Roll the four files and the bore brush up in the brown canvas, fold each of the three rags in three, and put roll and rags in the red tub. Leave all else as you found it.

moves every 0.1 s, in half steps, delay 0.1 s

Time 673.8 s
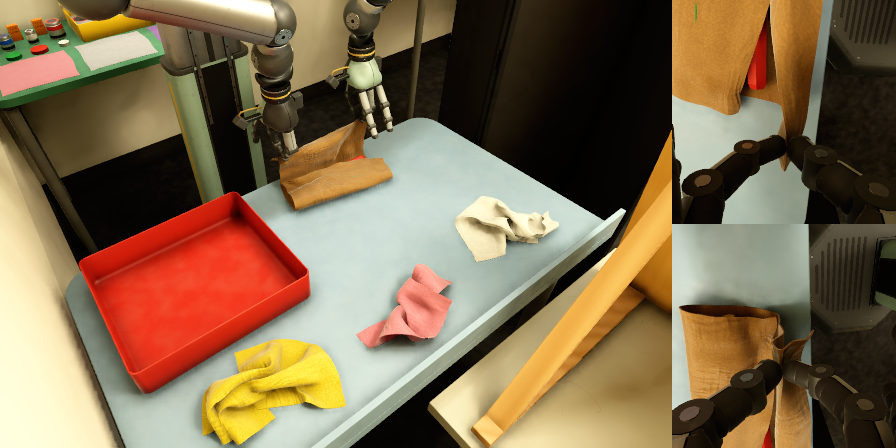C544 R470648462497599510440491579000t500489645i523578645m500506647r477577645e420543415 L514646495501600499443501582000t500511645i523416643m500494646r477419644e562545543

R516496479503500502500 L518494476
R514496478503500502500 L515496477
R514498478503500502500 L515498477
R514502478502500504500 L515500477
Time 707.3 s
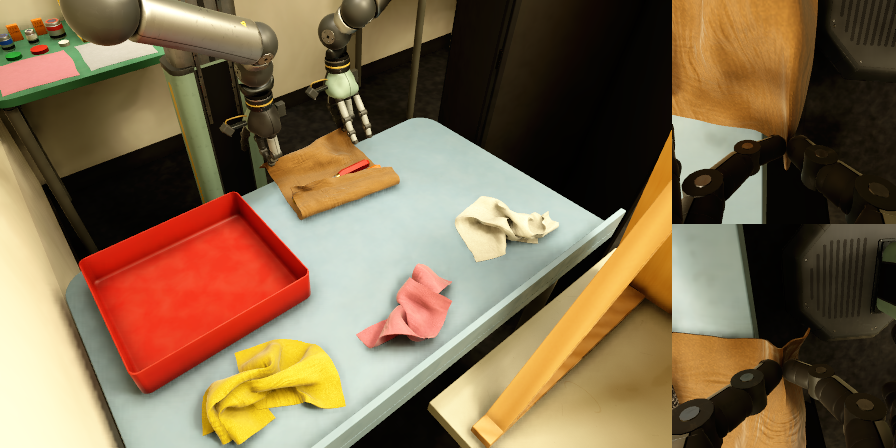C544 R459662475501600505440496580000t500490645i523578645m500506647r477577645e418554420 L503661510506599492443510582000t500511645i523416643m500494647r477419644e557557552

hold
hold
hold
hold
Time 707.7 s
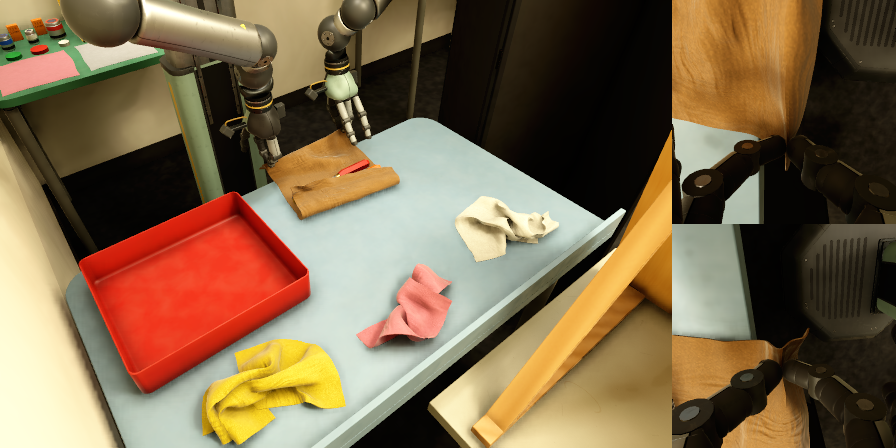C544 R459662475501600505440496580000t500490645i523578645m500506647r477577645e418555420 L502662510506599492443510582000t500511645i523416643m500494647r477419644e557557552

hold
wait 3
Rm500478488r500501500 Li500493495m500522488
Rt500508496i500506497m500486492r500507497 Lt500491495m500514492r500495497
Rt500497499i500514492m500502498r500518490 Lt500503499i500486491m500498498r500485490
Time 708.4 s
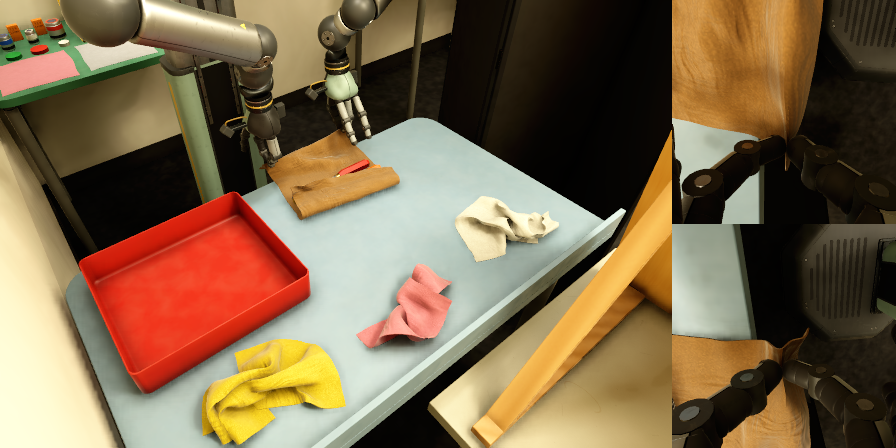C544 R459662475501600505440496580000t500490645i523578645m500506647r477577645e418555420 L502662510506599492443510582000t500511645i523416643m500494647r477419644e557557552

Rt500489500i500521486m500513500r500518489 Lt500511500i500481486m500486500r500485490
Rt500487501i500517488m500515501r500517488 Lt500512501m500484501r500487491
Ri500512491m500513501r500511492 Lt500510501i500491492r500490493
Rm500506500r500506495 Lt500505500m500494500r500493494
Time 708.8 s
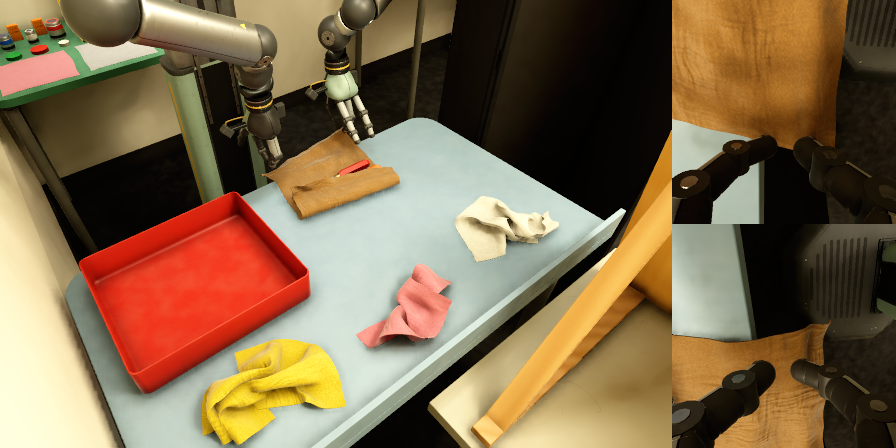C544 R459662475501600505440496580015t500483644i523596634m500515646r477596634e418555420 L502662510506599492443510582016t500518645i523402633m500484646r477405635e557557552

Rt500498500i500503497r500503498 Lt500502500i500496497r500496496
Ri500501499 Li500498498r500498498
Li500496496
R499496502 Li500498498
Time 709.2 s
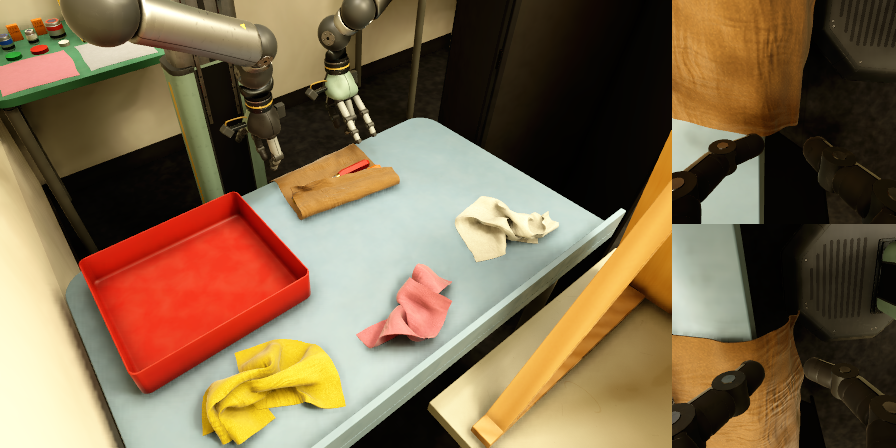C544 R459662475501600505440496580026t500477645i523602630m500521646r477603629e418555420 L502662510506599492443510582026t500523645i523400631m500479646r477399630e557557552

L497496501
R498496499 L498494499
R502490494 L504490493
R508484488 L511486488499500502500
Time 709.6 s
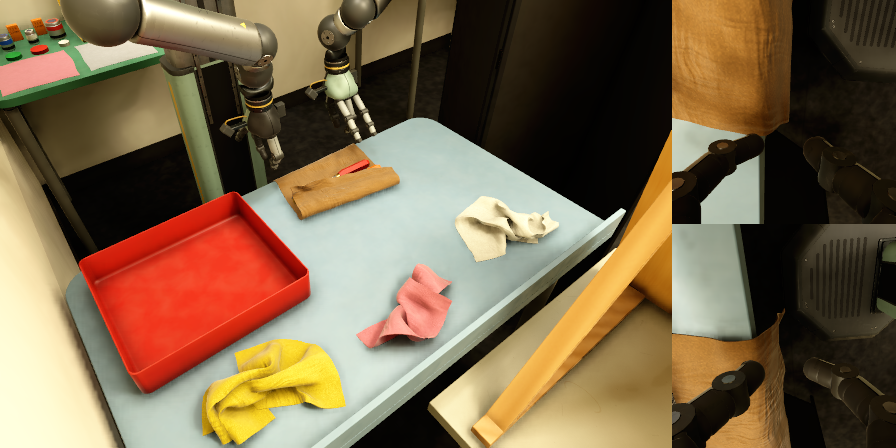C544 R459662475501600505440496580026t500477645i523603629m500521646r477603629e418555420 L502662510506599492443510582026t500523645i523397629m500479646r477397629e557557552

R514478478503500499500 L517480478
R519474472504500501500 L525476469498500503500
R522476467504500501500 L530478462e513476492
R525484466504500501500 L531484461498500503500e511478488
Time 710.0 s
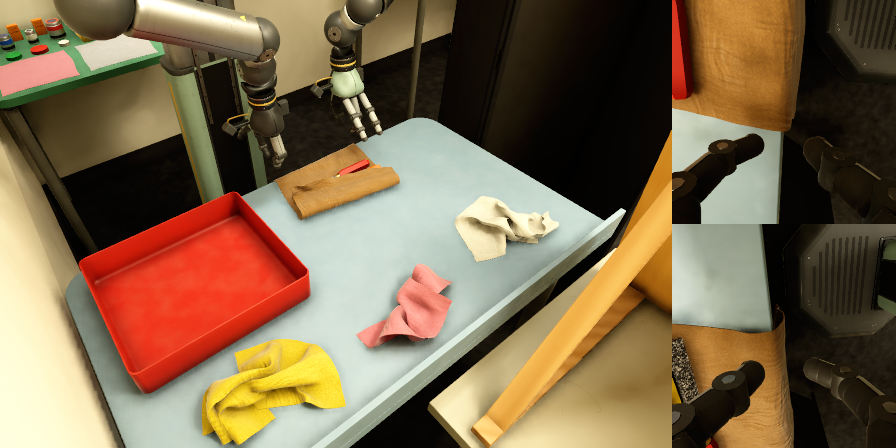C544 R461658472501600506440495580026t500477645i523603629m500521646r477603629e417551417 L505658506505599491443510582026t500523645i523397629m500479646r477397629e559554552

R527492463504500501500 L534492456496500502500e508484488
R529498459503500502500 L539500452e505488489
R531502453 L543504447497500501500e503490485
R535502451503500499500 L545504443496500499500e501494484
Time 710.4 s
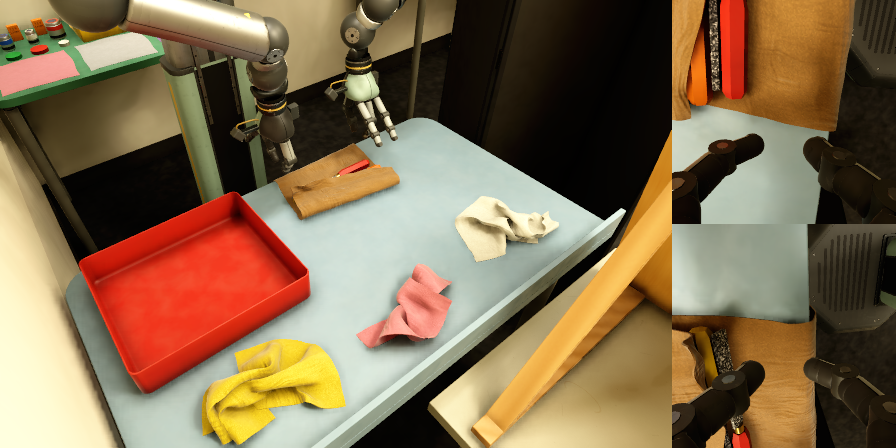C544 R468655463500600510440492580026t500477645i523603629m500521646r477603629e418547416 L514656495503599489443511581026t500523645i523397629m500479646r477397629e561550550

R534504453 L546504444496500499500e501494484
R530504458503500499500 L540504450496500499500e499496483
R524502468 L532504463496500499500e500496486
R513500480 L518502476
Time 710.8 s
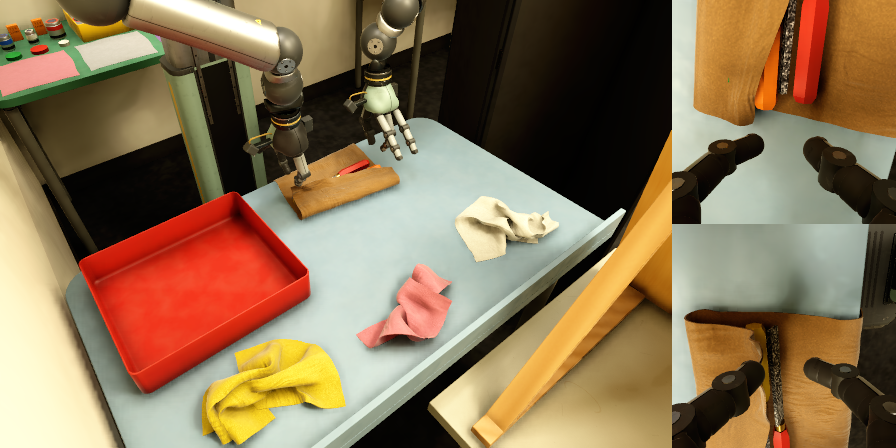C544 R476656452499599512440490579026t500477645i523603629m500521646r477603629e420545416 L525658483503599486443513581026t500523645i523397629m500479646r477397629e561549546

R504498491500500500500 L508500488
R499498497
hold
hold
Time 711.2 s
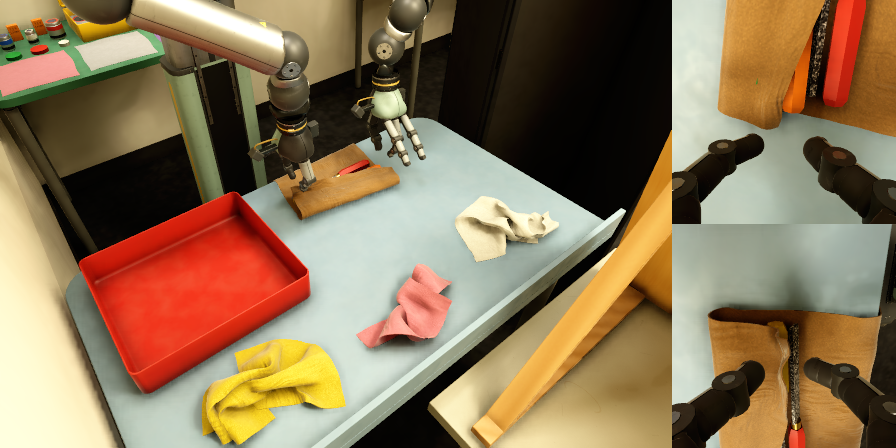C544 R478656449499599512440490579026t500477645i523603629m500521646r477603629e421545416 L527658480503599485443514581026t500523645i523397629m500479646r477397629e561548545

hold
hold
R498506503495500497500t500501500m500499500
R497514505490500493500t500503499i500499501m500496499r500499501
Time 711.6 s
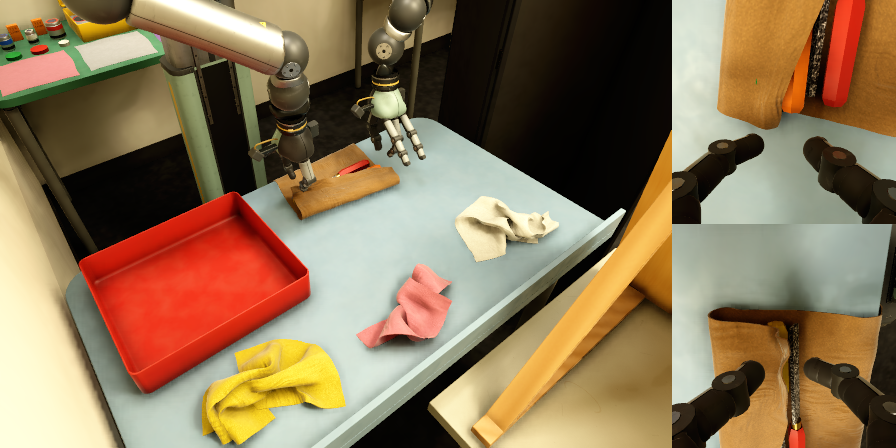C544 R478656449499599512440490579026t500477645i523603629m500521646r477603629e421545416 L527658480503599485443514581026t500523645i523397629m500479646r477397629e561548545

R496518507488500489500t500501500i500500501m500499500r500499500
R496518507486502488500t500503499m500496499
R494516506489502491500t500508497i500496503m500489496r500498502
R496512502492500494500t500501500i500499500m500498500r500502498
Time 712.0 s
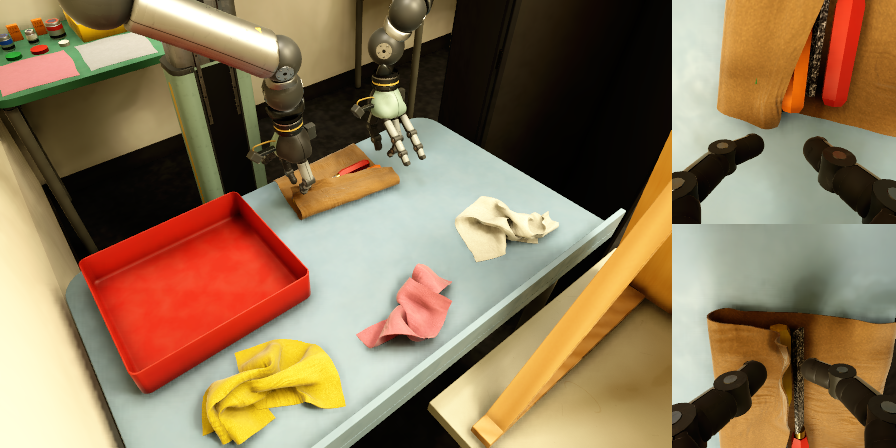C544 R478660450506600504440500580022t500479645i523603629m500519646r477600631e420548417 L527658480503599485443514581026t500523645i523397629m500479646r477397629e561548545

R497510501493500496500t500498501i500503497m500503502r500504496
R499510502494502494500i500504496
R497506501r500503498
R497504501497500498500i500504496
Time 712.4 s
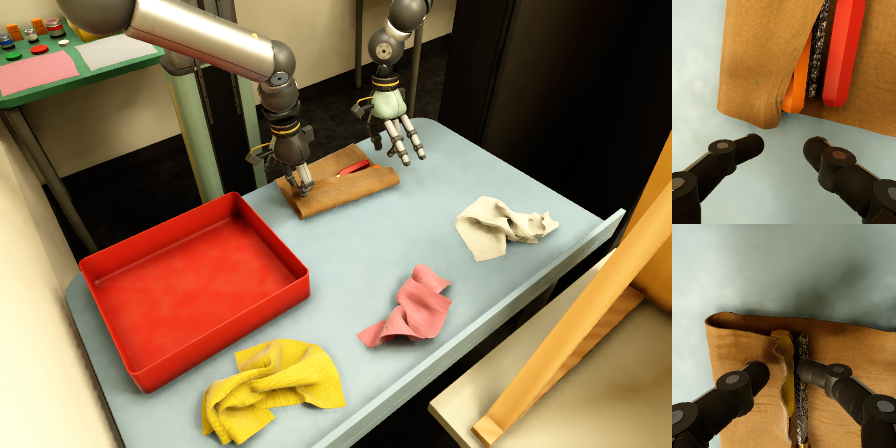C544 R478663450509600499441506580018t500481644i523599633m500517646r477599632e419550417 L527658480503599485443514581026t500523645i523397629m500479646r477397629e561548545

Ri500504496m500501500r500504496
Ri500504496r500502498
hold
hold
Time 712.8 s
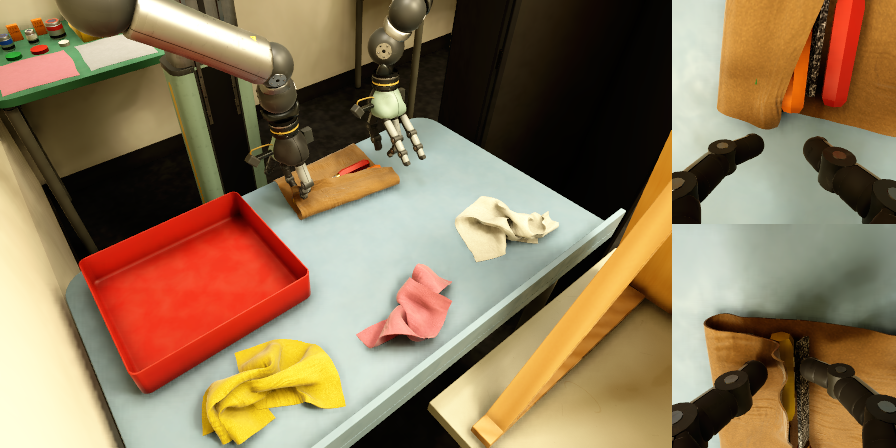C544 R478664450511599497441509580021t500479645i523598633m500519647r477602630e419550417 L527658480503599485443514581026t500523645i523397629m500479646r477397629e561548545

Rt500503500i500505496m500496500
Rt500505500m500494500
hold
Rt500505500m500494500
Rt500505500m500494500
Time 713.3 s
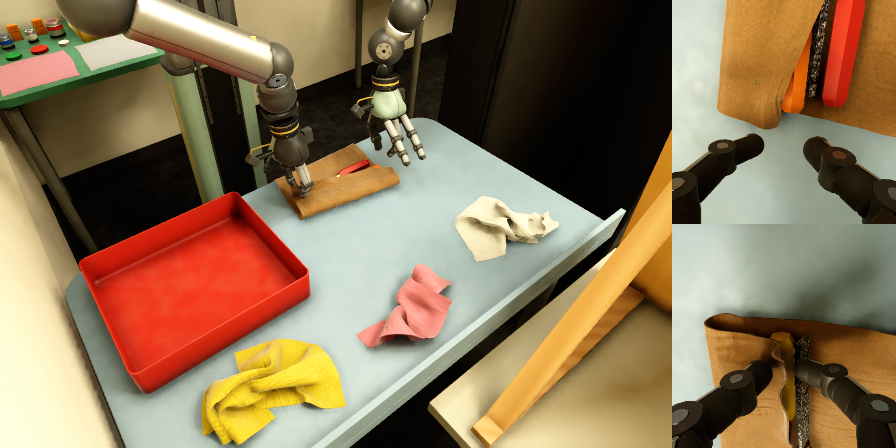C544 R478664450511599497441509580013t500483645i523601630m500514647r477603629e419550417 L527658480503599485443514581026t500523645i523397629m500479646r477397629e561548545

Rt500505500m500494499
Rt500505500m500494499
Rt500505500m500494500
Rt500505500
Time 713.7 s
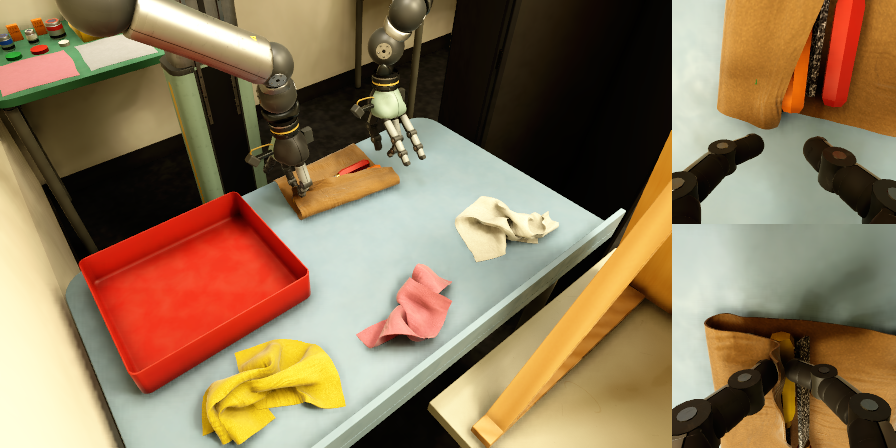C544 R478664450511599497441509580002t500488645i523602630m500508646r477603629e419550417 L527658480503599485443514581026t500523645i523397629m500479646r477397629e561548545

Rt500505500m500495500
Rt500506499m500493499
Rt500505499m500495498
Rt500506497m500490495r500499501
Rt500510495i500498502m500484492r500494505
Rt500513494i500494505m500480490
Ri500492507r500494505
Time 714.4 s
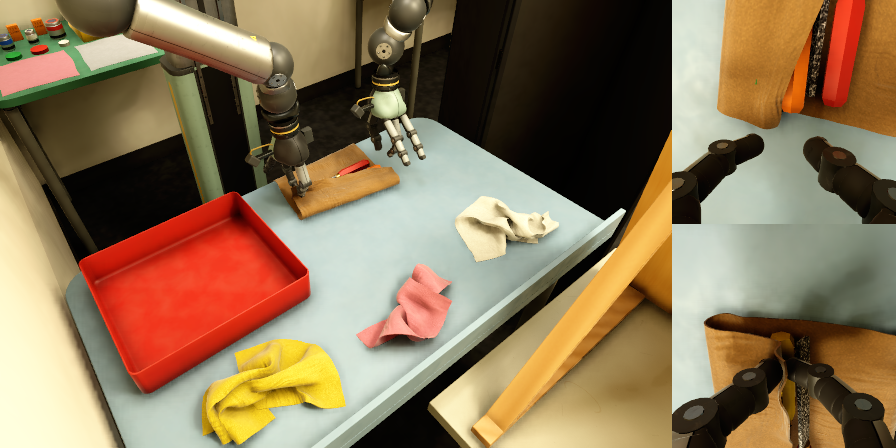C544 R478664450511599497441509580000t500490646i523601630m500507648r477601630e419550417 L527658480503599485443514581026t500523645i523397629m500479646r477397629e561548545

Ri500492506r500494505
Ri500493505r500494505
Rr500493505
Ri500499500r500494504
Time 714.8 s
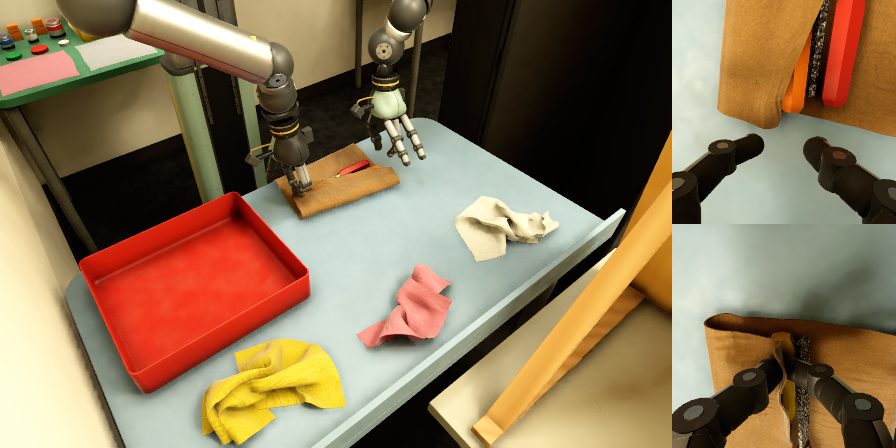C544 R478664450511599497441509580000t500490646i523592638m500507648r477595636e419550417 L527658480503599485443514581026t500523645i523397629m500479646r477397629e561548545

hold
Rr500496502
Rr500496502
R499496502t500516492m500475486
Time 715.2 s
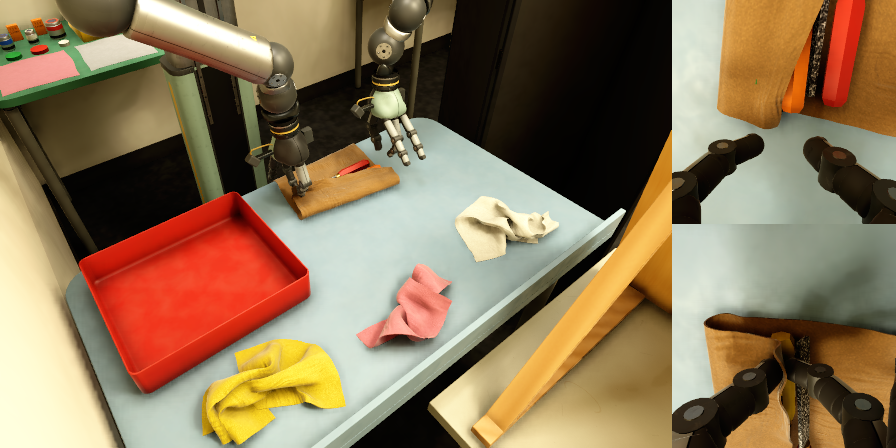C544 R478664450511599497441509580000t500490646i523584643m500507648r477586641e419550417 L527658480503599485443514581026t500523645i523397629m500479646r477397629e561548545

R500492500t500517492m500474486r500496502
R501486498502500501500m500473485r500496502
R502480494r500496502
R503476492503500502500r500496502
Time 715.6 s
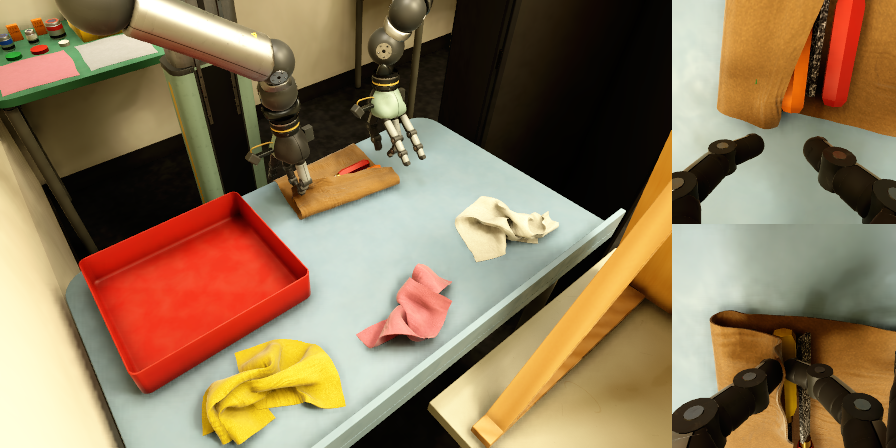C544 R478662450510599498441508580000t500491646i523584643m500506648r477583643e419549417 L527658480503599485443514581026t500523645i523397629m500479646r477397629e561548545

R504476493503500502500
R506476492503500502500
R509474487505500503500r500498500
R511474483505500503500
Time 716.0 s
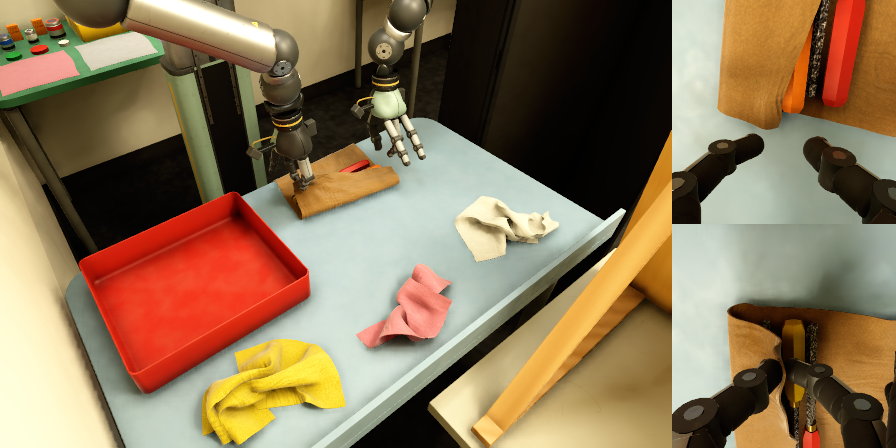C544 R480657448508600500441505580000t500491646i523584643m500506648r477579645e419546416 L527658480503599485443514581026t500523645i523397629m500479646r477397629e561548545

R515474481505498503500r500499500
R514476478505498503500
R515482477505500503500
R515488477505500503500
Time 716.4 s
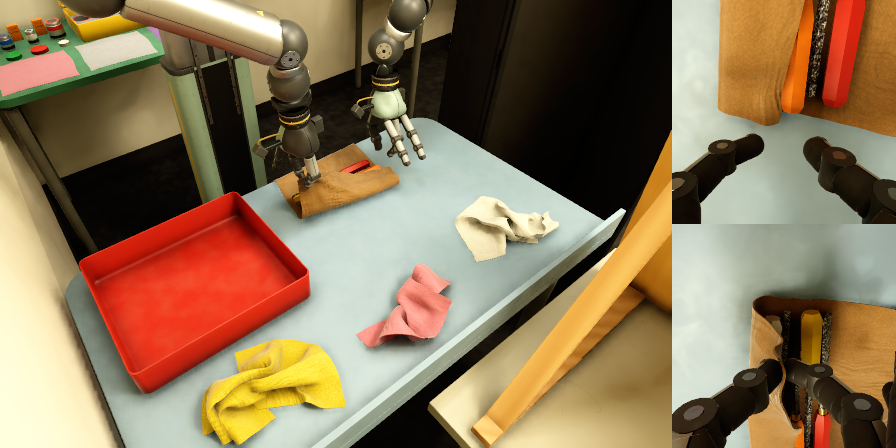C544 R483652444506600504440501580000t500491646i523584643m500506648r477578645e420542415 L527658480503599485443514581026t500523645i523397629m500479646r477397629e561548545

R515494477503500502500
R515498477502500504500
R517498475
R518498476502500501500
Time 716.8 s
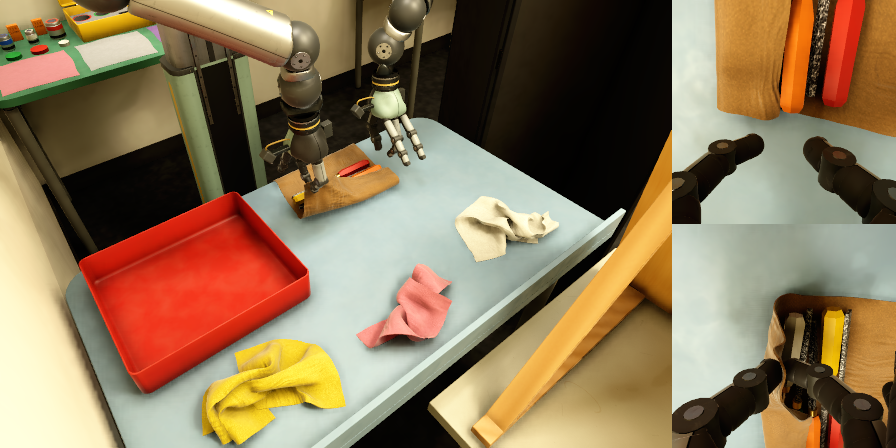C544 R487651438503600507440496580000t500491646i523584643m500506648r477578645e423541415 L527658480503599485443514581026t500523645i523397629m500479646r477397629e561548545

R515500477
R512498482
R507498486500500500500
R503498492
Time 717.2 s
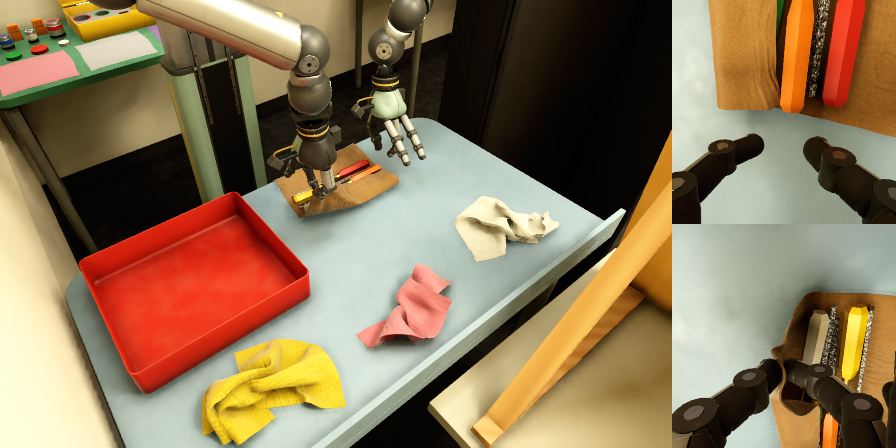C544 R491651433503600508440495580000t500491646i523584643m500506648r477578645e426541417 L527658480503599485443514581026t500523645i523397629m500479646r477397629e561548545

hold
hold
hold
R502500494
R507504486498500499500e513496506
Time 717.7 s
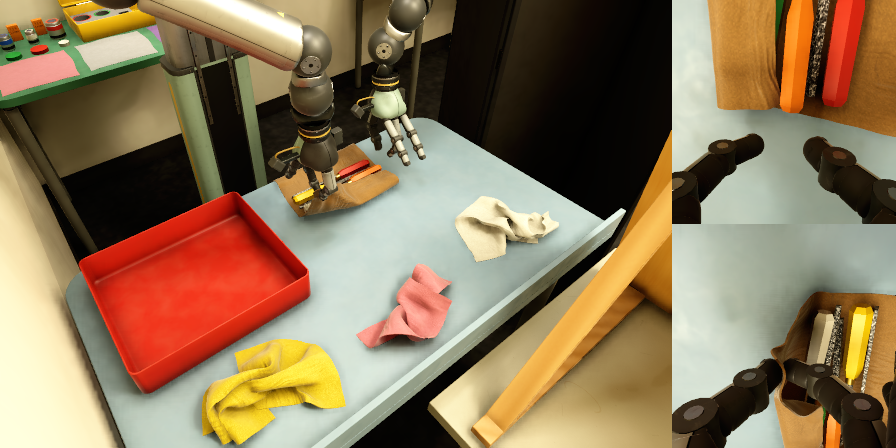C544 R491651432503600508440495580000t500491646i523584643m500506648r477578645e427540417 L527658480503599485443514581026t500523645i523397629m500479646r477397629e561548545

R514506478497500498500
R519508474498500496500
R520510473496500495500
R518512473495500497500
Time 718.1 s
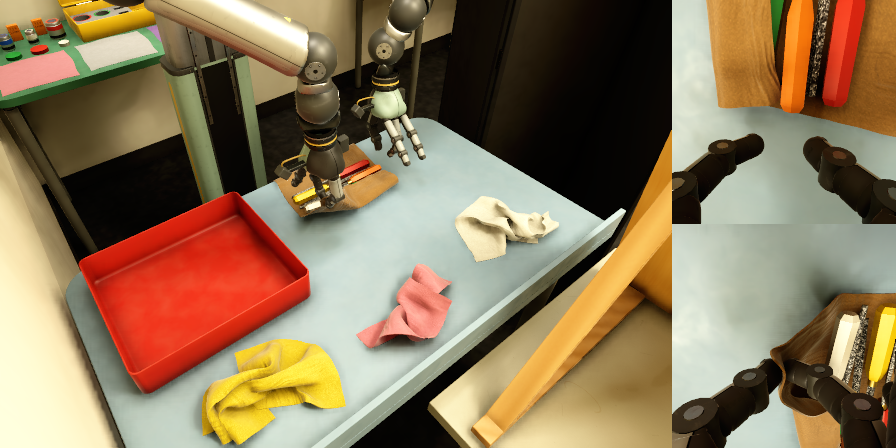C544 R495653427504600506440498580000t500491646i523584643m500506648r477578645e429540418 L527658480503599485443514581026t500523645i523397629m500479646r477397629e561548545

R513514480495500497500
R511518483495500497500
R508522484493500496500
R510524485494502494500
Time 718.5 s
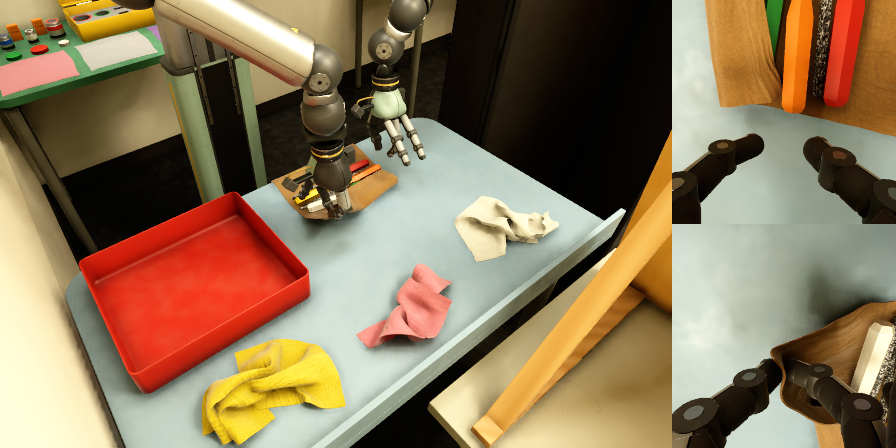C544 R499657423506600502440502580000t500491646i523584643m500506648r477578645e432542421 L527658480503599485443514581026t500523645i523397629m500479646r477397629e561548545

R507524486495502497500
R506522487495500497500
R504518493
R501510496
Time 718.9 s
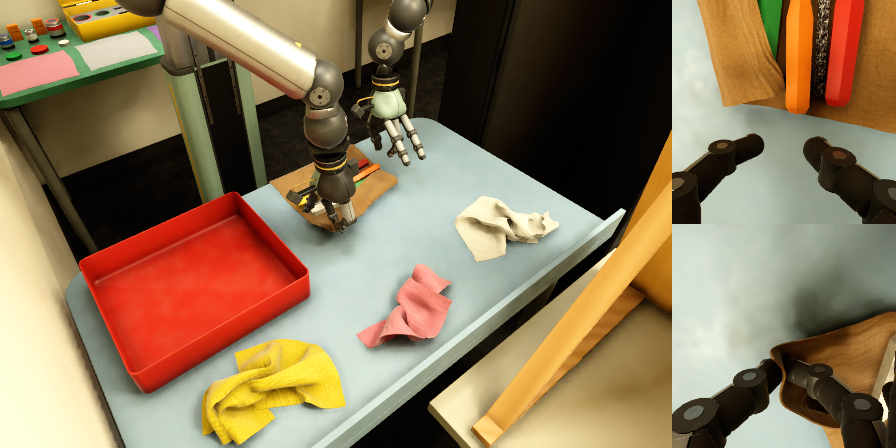C544 R501662420509600499441506580000t500491646i523584643m500506648r477578645e434546424 L527658480503599485443514581026t500523645i523397629m500479646r477397629e561548545

R499504497498500499500
hold
hold
hold
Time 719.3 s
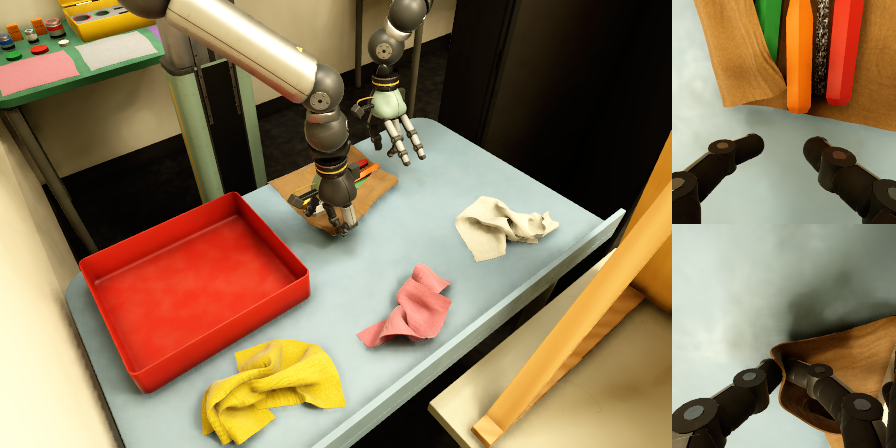C544 R502663419509600498440507580000t500491646i523584643m500506648r477578645e435547425 L527658480503599485443514581026t500523645i523397629m500479646r477397629e561548545

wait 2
L492498490501500503500
L486500478502500504500
L479500467503500507500
L475502462504500508500t500501500
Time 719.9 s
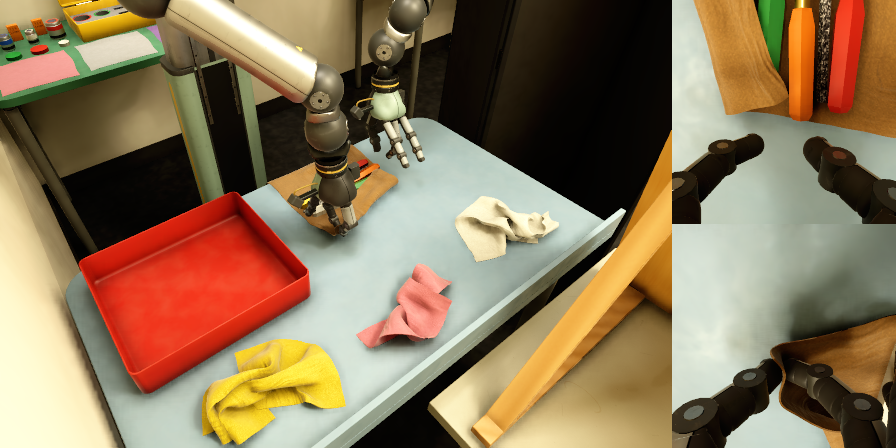C544 R502663419510600498440507580000t500491646i523584643m500506648r477578645e435547425 L526659478501599486443512581026t500523645i523397629m500479646r477397629e560549543

L475502465506502509500
L479502470506502506500
L488504482502500504500
L491508492502500501500
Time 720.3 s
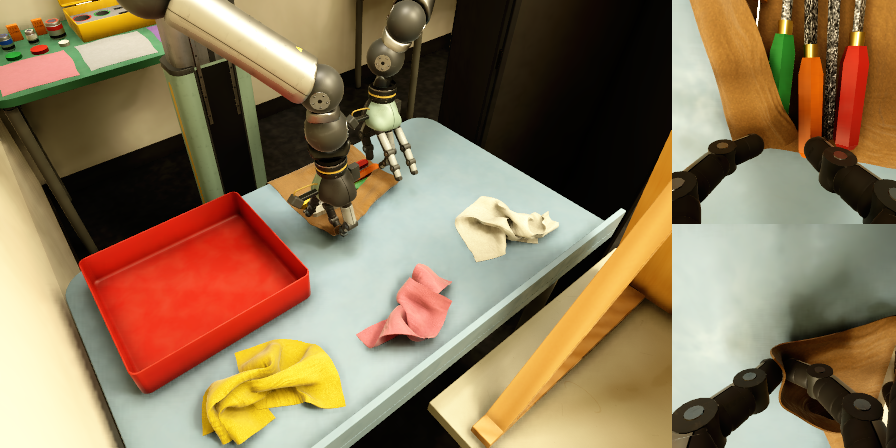C544 R501663419510600498440507580000t500491646i523584643m500506648r477578645e435547425 L522659470495599490443506582027t500523645i523397629m500479646r477397629e557551534

L492510497502500501500
L492512497502500501500
L495512497502500501500
L497512498502500501500
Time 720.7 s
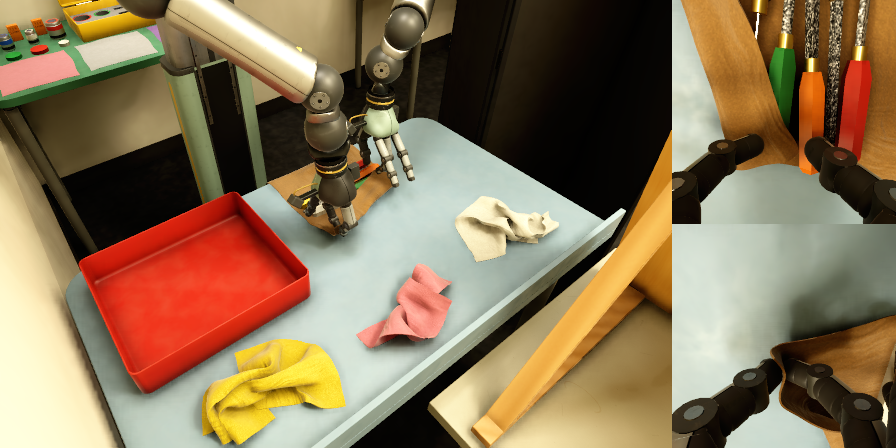C544 R501663419510600498440507580000t500491646i523584643m500506648r477578645e435547425 L520662468494599491443504582027t500523645i523397629m500479646r477397629e555553532

L497508498
L497504501
hold
hold
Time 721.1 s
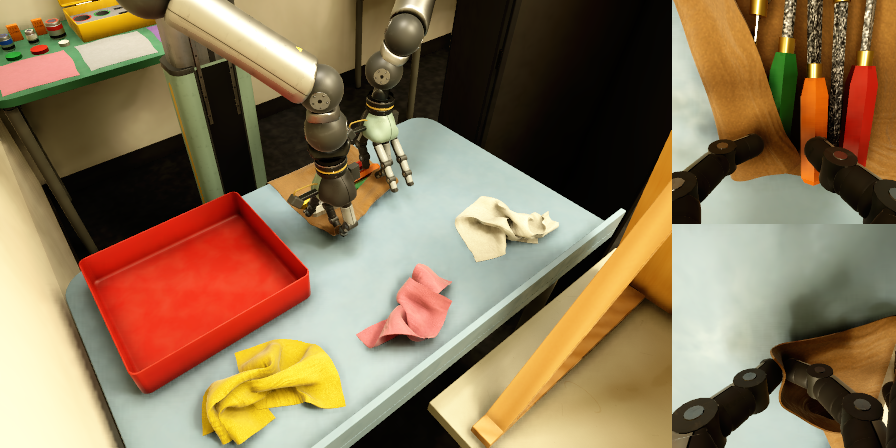C544 R501663419510600498440507580000t500491646i523584643m500506648r477578645e435547425 L520664468493599492443503582027t500523645i523397629m500479646r477397629e554554531

hold
hold
L503498495503500502500
L509496489507502504500t500499500
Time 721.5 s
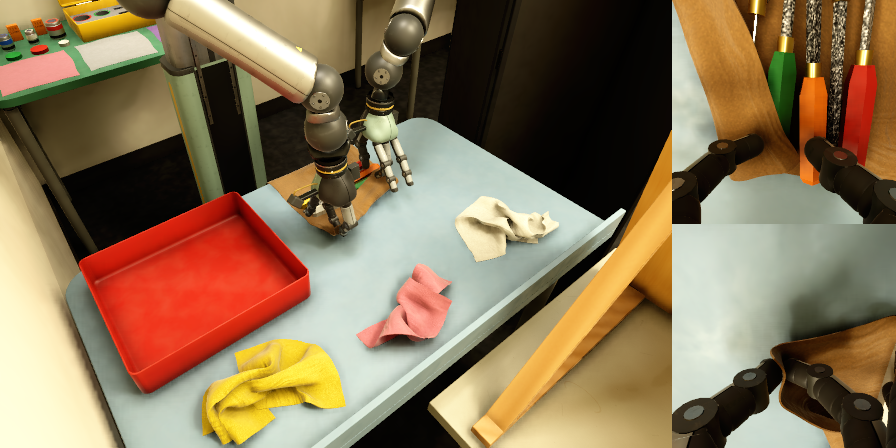C544 R501663419510600498440507580000t500491646i523584643m500506648r477578645e435547425 L520664468493599492443503582027t500523645i523397629m500479646r477397629e554554531

L513494484510502507500t500496499i500501501m500504499r500501501
L514494483512502508500t500498500m500501500r500500501
L513494484513502509500t500498499m500503499
L512496489513502509500t500494498i500504504m500509498r500504504e480492453
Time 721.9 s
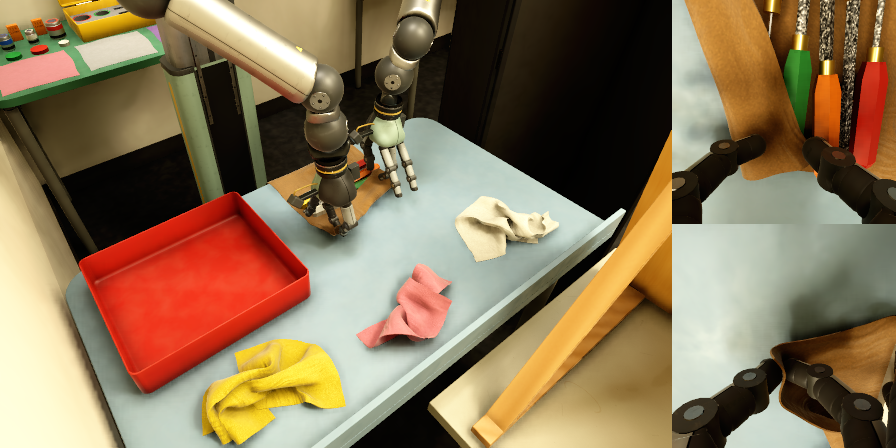C544 R501663419510600498440507580000t500491646i523584643m500506648r477578645e435547425 L523664465489599499444495583023t500522645i523398629m500480646r477397629e552553526

L510500492513500506500t500501500i500499500m500499501r500501500
L506500494511500505500t500496499i500501501m500505499r500500499
L501504498t500502501i500498498m500496501r500496496
L500506500m500497501r500496496
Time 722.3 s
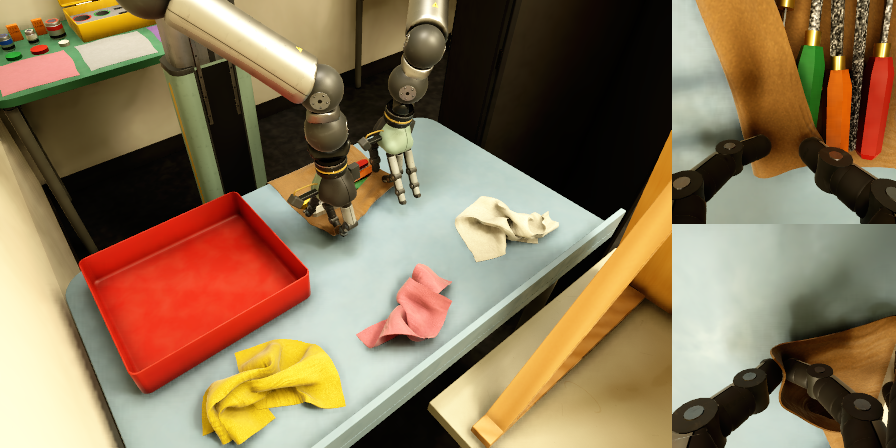C544 R501663419510600498440507580000t500491646i523584643m500506648r477578645e435547425 L525664463483598507445485582018t500519644i523398630m500484646r477401632e548552518

L499506502r500496496
L499504502
hold
L497500501
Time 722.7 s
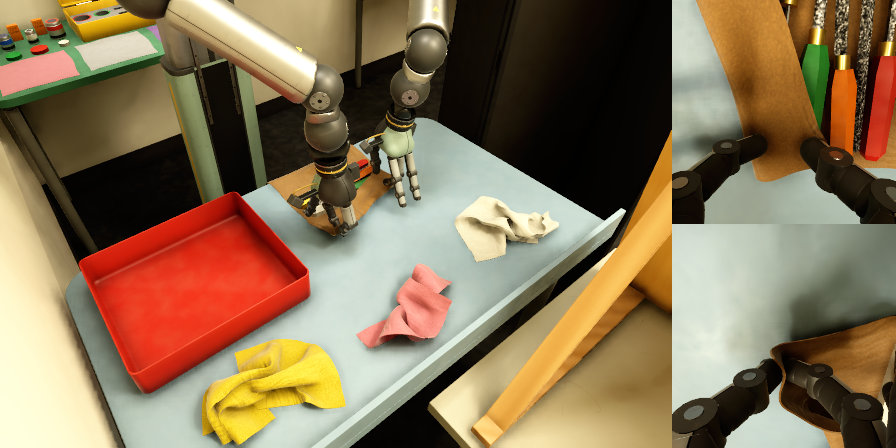C544 R501663419510600498440507580000t500491646i523584643m500506648r477578645e434547424 L525665463483598509445483582022t500520645i523399631m500481646r477402633e547553517

hold
Lr500496496
Lt500499500m500501500r500495496
Lt500496500m500505500
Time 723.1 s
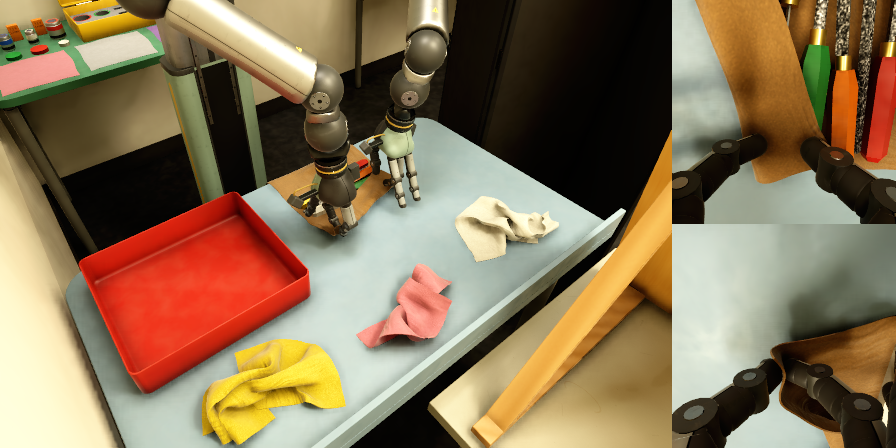C544 R501663419510600498440507580000t500491646i523584643m500506648r477578645e435547425 L525665463483598509445483582022t500521645i523399631m500481646r477402634e547553517

hold
Lt500496500m500505500
Lt500496500m500505500
Lt500496500m500505500
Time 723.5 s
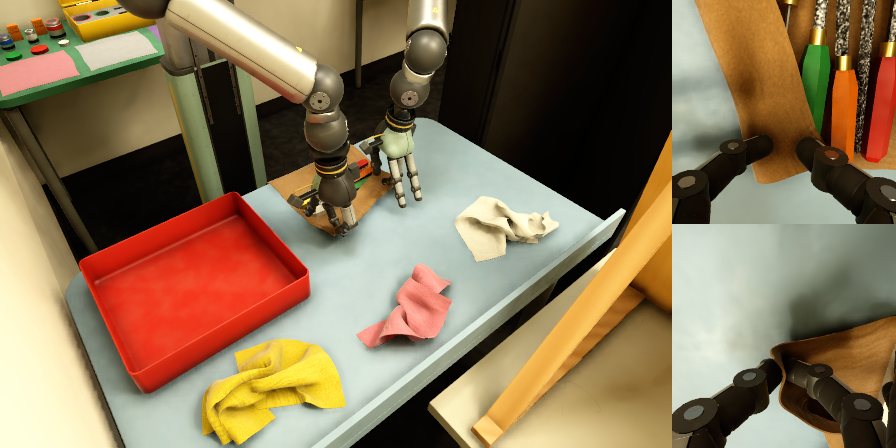C544 R501663419510600498440507580000t500491646i523584643m500506648r477578645e435547425 L525665463483598509445483582013t500517645i523399631m500486647r477399630e547553517

Lt500496500m500505500
Lt500496500m500505500
Lt500496500m500505500
Lt500496500m500505500
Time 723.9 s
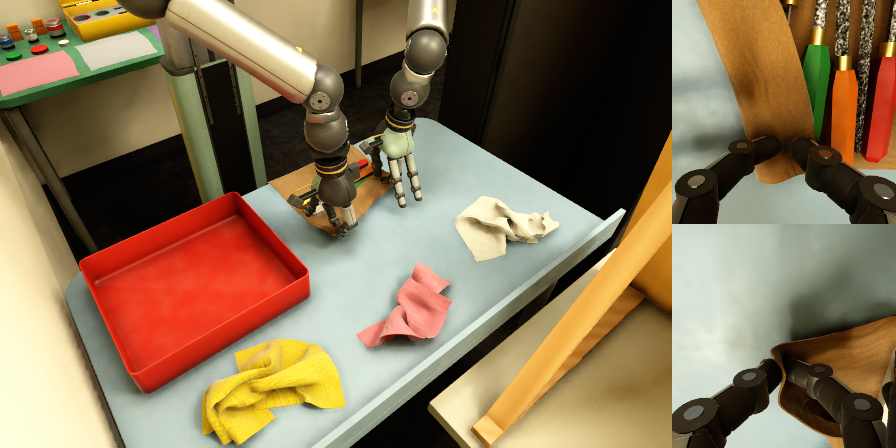C544 R501663419510600498440507580000t500491646i523584643m500506648r477578645e435547425 L525665463483598509445483582004t500513645i523399631m500491647r477398630e547553517

Lt500496500m500506499
Lt500496500m500506499
Lt500495500m500506500
Lt500495500
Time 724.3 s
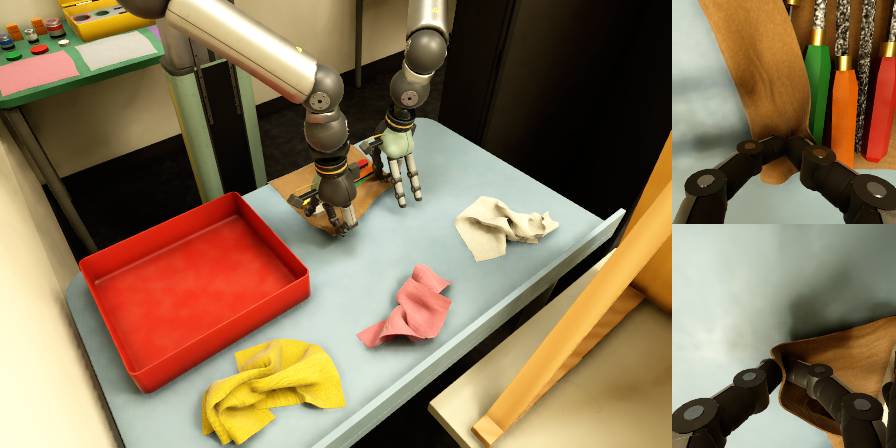C544 R501663419510600498440507580000t500491646i523584643m500506648r477578645e435547425 L525665463483598509445483582000t500509645i523399631m500495647r477398630e547553517

Lt500494500
Lt500493499
Lt500495498i500498498m500508496
Lt500492496i500501500m500514494r500501501
